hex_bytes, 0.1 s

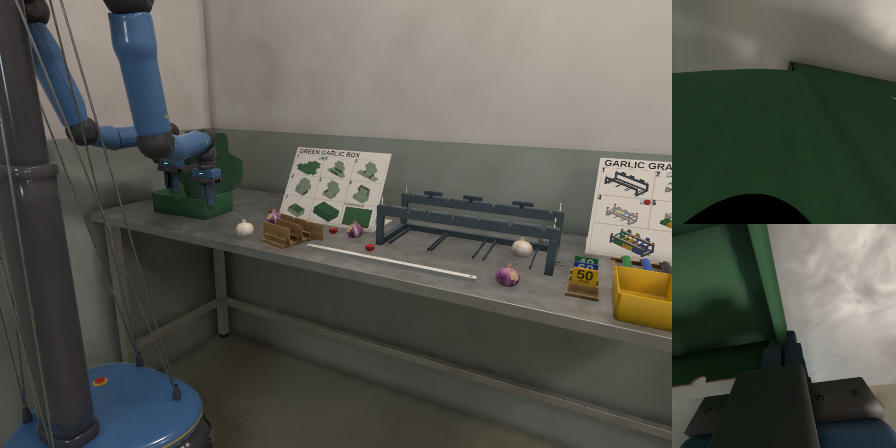R -458 374 1582, 0 100 0, 91 0 -41, 9. L -645 363 1751, -3 100 0, 91 3 -42, 21. Base. Camera 435, 0 27 96, 100 -1 0

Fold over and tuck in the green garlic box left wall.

800800800800800800FFF800800800800800800C8B800800800
